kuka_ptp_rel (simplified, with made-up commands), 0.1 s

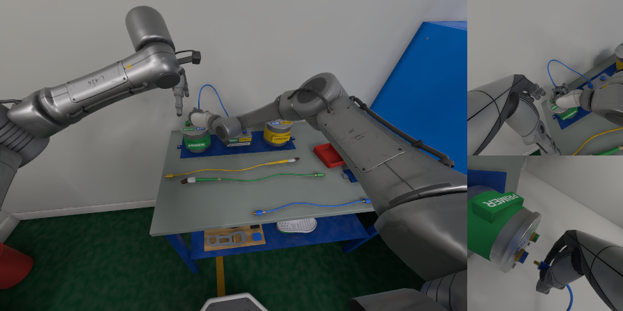R joints 89 25 -121 60 -53 -33 90, 863 50 198, 99 -1 -14, 1 100 0, 1, tips 18 40 121, 18 67 123, 7 48 68, -11 47 60. L joints 77 43 -54 110 55 -97 74, 686 86 350, 0 0 -100, -100 0 0, 104, tips 9 10 133, 25 -112 135, 6 -113 135, -11 -113 131. Torso joints 760. Base. Camera 138 -10 641, 69 -9 -71, -13 -99 0

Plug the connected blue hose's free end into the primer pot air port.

R: PTP_REL {A1 -0.23, A2 -0.20, A3 0.01, A4 -0.39, A5 -0.24, A6 -0.15, A7 0.05}
R: GRIP(0.0)
